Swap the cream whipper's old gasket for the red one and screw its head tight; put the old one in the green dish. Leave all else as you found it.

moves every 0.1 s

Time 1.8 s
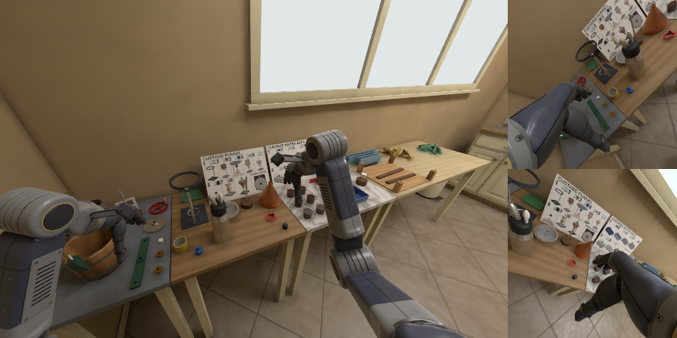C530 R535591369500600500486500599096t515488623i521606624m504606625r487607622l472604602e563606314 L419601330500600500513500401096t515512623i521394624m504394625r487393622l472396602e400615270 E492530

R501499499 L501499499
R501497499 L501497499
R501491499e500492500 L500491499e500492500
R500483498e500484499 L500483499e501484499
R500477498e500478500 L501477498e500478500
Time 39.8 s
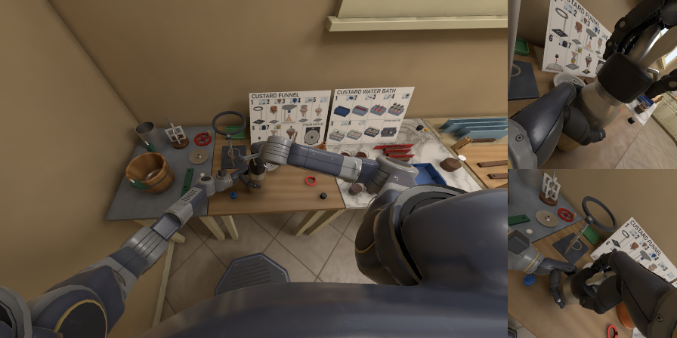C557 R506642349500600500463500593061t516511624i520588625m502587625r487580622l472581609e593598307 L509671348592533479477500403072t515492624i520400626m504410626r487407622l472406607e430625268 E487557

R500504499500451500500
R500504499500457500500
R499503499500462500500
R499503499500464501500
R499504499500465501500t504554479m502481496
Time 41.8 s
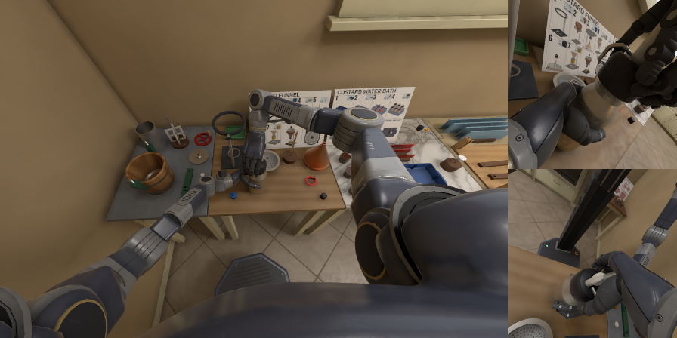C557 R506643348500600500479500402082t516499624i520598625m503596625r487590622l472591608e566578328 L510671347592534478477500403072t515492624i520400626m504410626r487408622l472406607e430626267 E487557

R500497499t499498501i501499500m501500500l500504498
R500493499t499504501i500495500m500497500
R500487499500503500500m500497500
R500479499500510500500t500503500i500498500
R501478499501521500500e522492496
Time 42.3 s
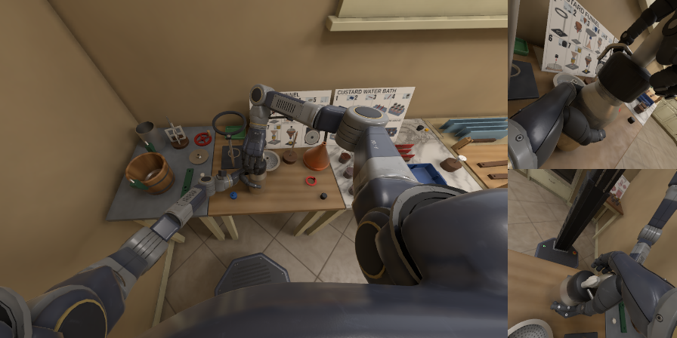C557 R506637348500600500472500404081t515499624i521595625m504595625r487595622l473592608e568577328 L510671347592534478477500403072t515492624i520400626m504410626r487408622l472406607e430625267 E487557

R501488498501537500500e536499489
R501496498500549500500e544509481
R500499499499552500500e544511476
R500500499500552501500
R500500499501552501500e539501474
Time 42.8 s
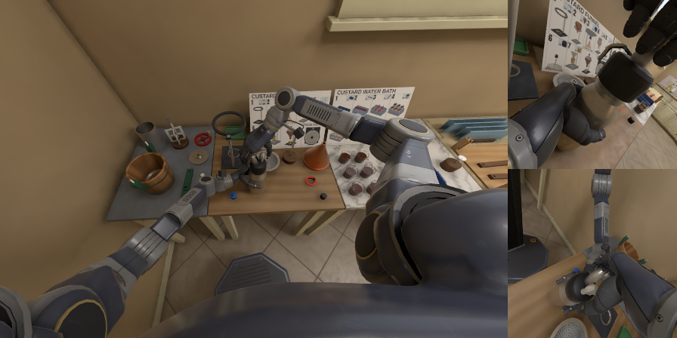C557 R506634348501600500408501460080t515499624i521594625m504595625r487595622l473592608e591580317 L510672347592534478477500403072t515492624i521400626m504410626r487408622l472406607e430625267 E487557

R499499499500549501500
R499499499500543501500
R499500498500539500500e513482493
R499500497500537500500e506495495
R499499498500537500500e502515494
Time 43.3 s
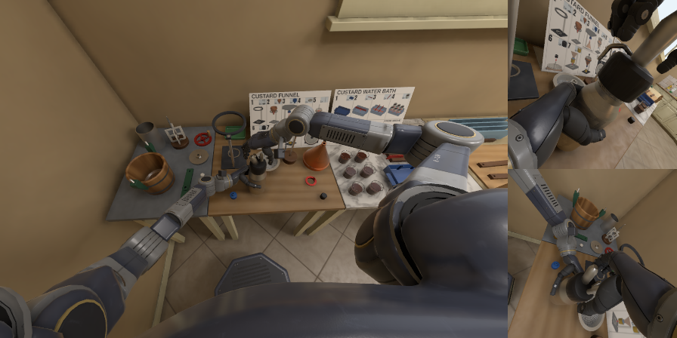C557 R506634348501600500409501540080t515499624i521594625m504595625r487595622l473592608e602574310 L510671348592534478477500403072t515492624i521400626m504410626r487408622l472406607e430625267 E487557

R499499498500537500500
R500500499500540500500
R499500500501544500500
R499499500501547500500
R499499499500550499500
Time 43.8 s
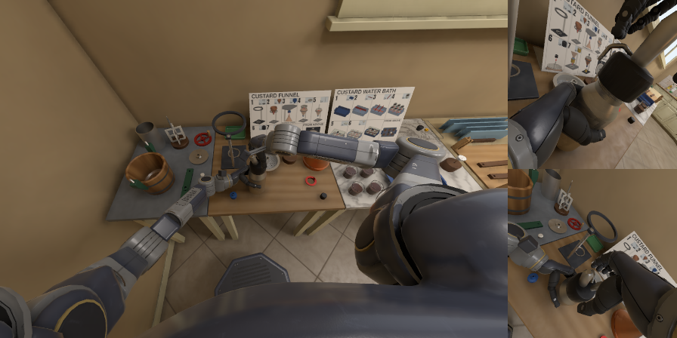C557 R506634348499600500465500594080t515499624i521594625m504595625r487595622l473592608e594587312 L510671348592534478477500403072t515492624i521400626m504410626r487408622l472406607e430625267 E487557

R499503499500548499500e454519521
R499515499500535499500
R500522498500521499500t500506500i500494500m500494500r500496499l499493501
R501519498500510499500t500512500i500488500m500488500r500489499l499488501
R501512498t500512500i500488500m500488500r500489500
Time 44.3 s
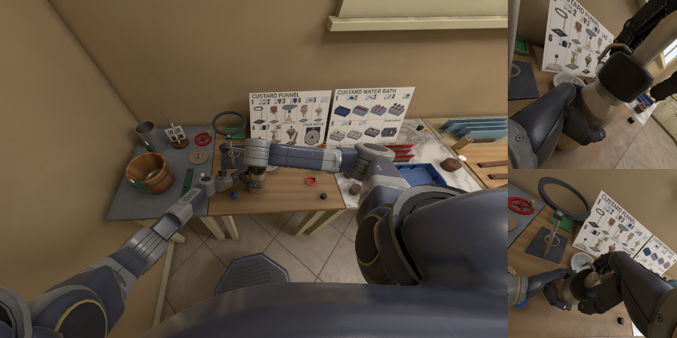C557 R506641348499600500521500598069t515505624i521588625m504589625r487590621l473584611e579597316 L510671347592534478477500403072t515492624i521400626m504410626r487408622l472406607e430625267 E487557

R501506498t500511500i500499500m500489500r500488500
Rt501513500i500493500m500498500r500497500l500505499
Rt502535494i499482499m500492499l500505500
Rt504553483i499470495m501486497
Rt505554482i499469495m501484497
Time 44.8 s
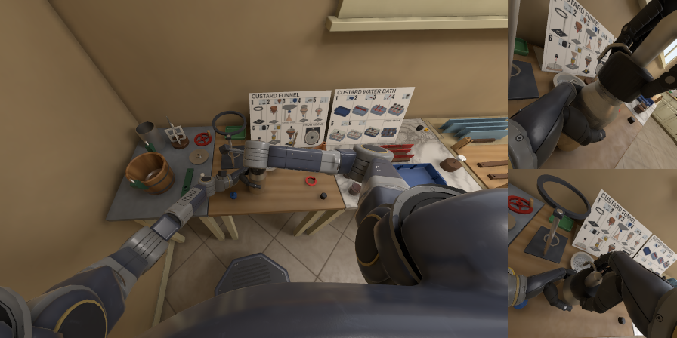C557 R506642348499600501521499598061t515511624i521587625m504587625r487582621l472585609e579597317 L510671348592533478477500403072t515492624i520400626m504410626r487407622l472406607e430625268 E487557

R501503499499496499500t505554480i499465493m501480496r500497500l500497500
R501503500499483499500l500496500e516491497
R501503500499470500500r500497500
R501503499499461500500e537480488
R501503499500454499500
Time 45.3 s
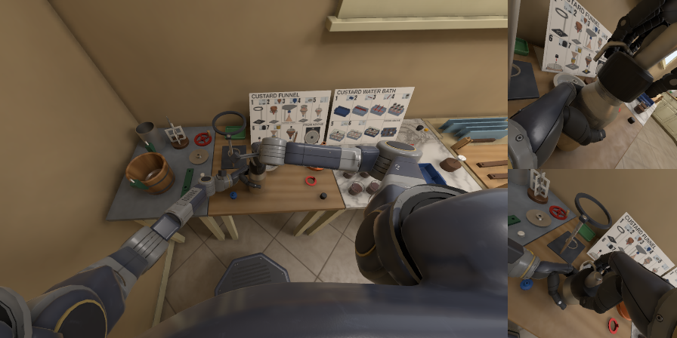C557 R506642349500600500473500596061t515511624i520587625m503587625r487579621l472581609e590591314 L509672348592534479477500403072t515492624i520400626m504410626r487407622l472406607e430625268 E487557

R500503499500452500500e534466490
R500503498499454500500
R500503499500461500500
R500503499500467501500
R500503499499469500500
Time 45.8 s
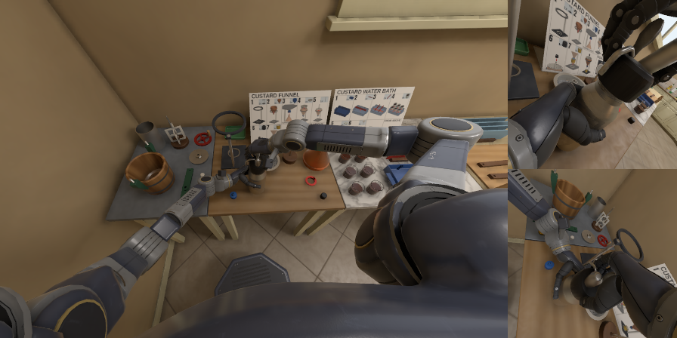C557 R506641348500600500414500551061t515511624i520587625m503586625r487579621l472581609e601572312 L509671348592533479477500403072t515492624i520400626m504410626r487407622l472406607e430625267 E487557

R500503500500470500500
R499502499500470500500
R499502499500469500500e494529499
R499502499500464500500
R499502498499458500500
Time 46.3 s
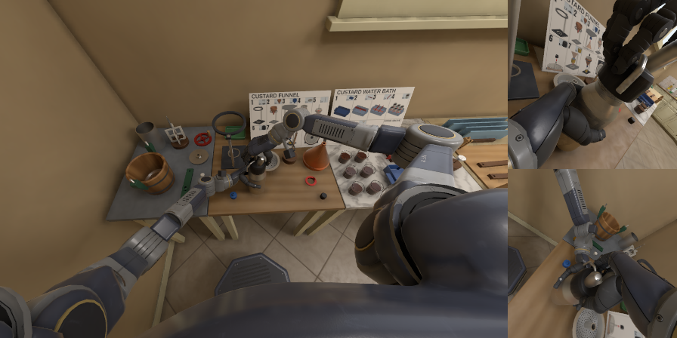C557 R506642349500600500400500491061t516511624i520587625m503586625r487579621l472581609e598577313 L509672348592533479477500403072t515492624i520400626m504410626r487408622l472406607e430626267 E487557

R498502498499454500500t503554480
R498502498500452500500e462504524
R498502498500451500500
R498501498500451500500e453494524
R498501497500456500500
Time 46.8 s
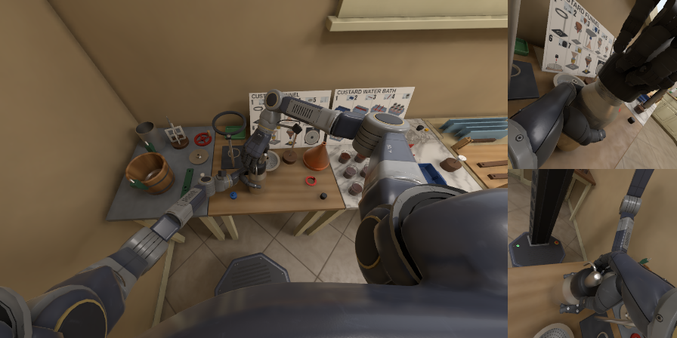C557 R507641349500600500444500417061t516511625i520587625m503586625r487579621l472581609e578579324 L510672347592533479477500403072t515492624i520400626m504410626r487408622l472406607e430626267 E487557

R498501497500463500500e462489515
R498501497500476500500
R498501497500490500500
hold
hold
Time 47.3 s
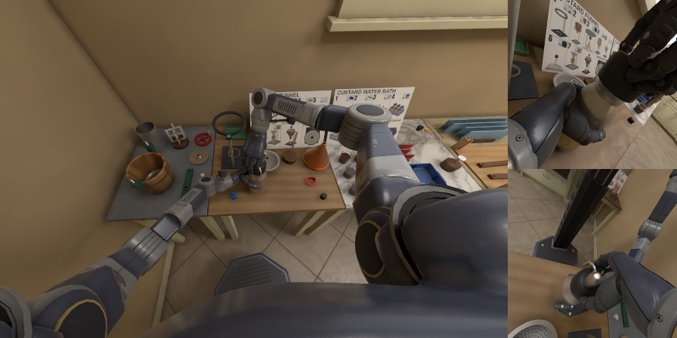C557 R507641349501600500470501405061t516511625i520587625m503586625r487579621l472581609e568576328 L510672347592533479477501403072t515492624i520400626m504410626r487408622l472406607e430626267 E487557

R499494498t502554480
R498486498
R498476498500503501500e505487501
R500469498500507501500i500465493r501492499e509483501 Lt502457490i500515503m499513499r501508501
R502461498500510500500t508555477i500461491m501475495l500495500 Lt500485499i500505501m500504500r500503500
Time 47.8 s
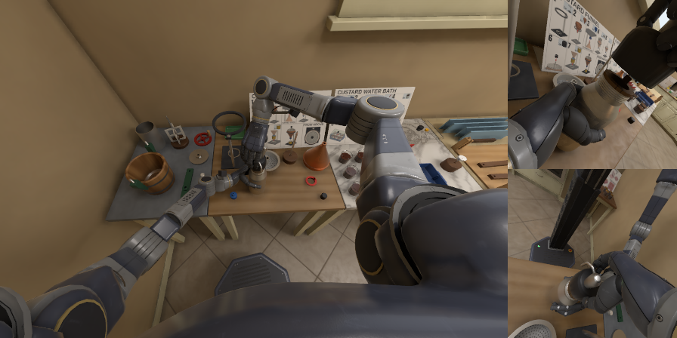C557 R507630348500600500463500407058t510513624i522586625m504586625r488577621l472580609e571570328 L510671347592533478477500403072t515492624i521399626m504410626r487407622l472406607e430625267 E487557

R505455499500513500500 Lt500501500i500499500m500499500r500499500l500499500
R514461500500514500500t510556477r500494499 Lt500502500i500498500m500498500r500498500l500498499
R525472501499514500500e530487488 Lt500502500i500498500m500497500r500497500l500497499
R537484503499514501500e536491483 Lt501502500i501500500m500496500r500495500l500497498
R546493504500514500500e538496479 L500500498t501515499i500499500m500489500r500491500l500492496
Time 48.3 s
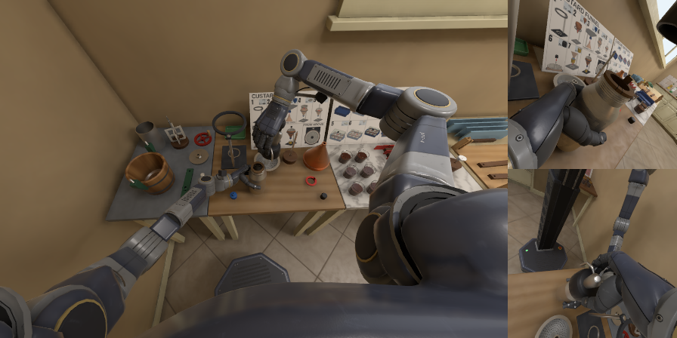C557 R520615350500600500440500420058t512512624i524585625m504585626r488574621l472576609e587563323 L510671347592534478477500403083t515498624i521395624m504406626r487402622l473403606e430625267 E487557

R550497504500514500500t510556477r500496500e537501476 Lt501520498m500487500r500491500l499490495
R551498504500514500500e533502476 Lt500513498m500490499r500493499l499493496
R552499504500514500500e529501476 Lt500503499l499497498
R552499504500514500500t508555478m500478495r500496500e527500474 Li501499500
R551499504500514499500e522499477 Lt500498501r500499500
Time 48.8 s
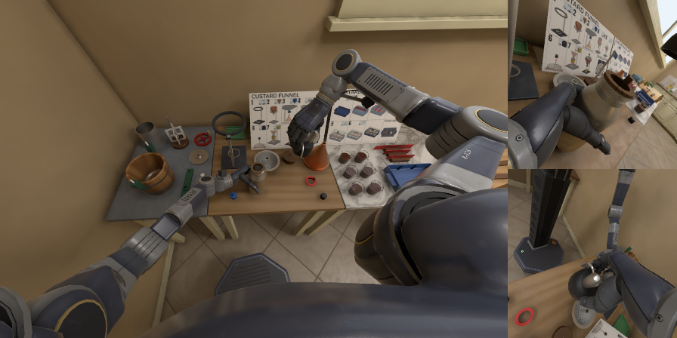C557 R549615353499600500420500440058t515512625i524585625m504584626r487572621l472576609e606564308 L509672347591534478477500403096t515514622i521394624m504394625r487394621l472395602e430625267 E487557

R549500504500513499500i496463491r500498500e518499479 Lt500497501l500501501
R541499503500511500500r500502500e513498484
R530499502500509500500 Ll500500501
R515499500 Lt500501500i499500500
R503498499500501499500r501496499
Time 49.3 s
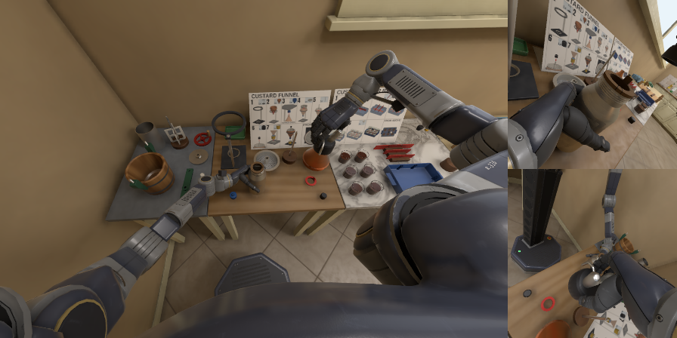C557 R566615355499600500412500453058t517512625i520586625m503584626r487573621l472576609e613563299 L509671348591534478477500403096t515512623i521393624m504394625r487393621l472397603e429625267 E487557

hold
Li500501500
R499499498t503555478r500499500 L498499499
L492496500
L485493501
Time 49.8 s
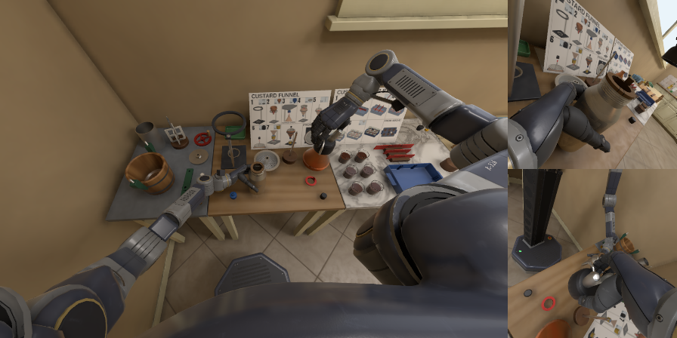C557 R566614355500600500412500453058t518512625i520585625m503583626r488572621l472576609e613563299 L507671348591534479477500403096t515512623i521395624m504394625r487393621l472397603e429625267 E487557

Rt501554479i500463492 L477491503
L471489504
L470485504
L472480504
L476470504e480492498
